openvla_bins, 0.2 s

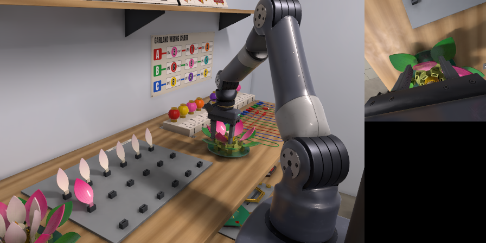R 149 63 1150, -4 94 35, -83 -23 51, 61. Base. Camera 525, 4 -94 -34

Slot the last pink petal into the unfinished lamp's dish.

119 106 111 128 133 130 141 128 128 128
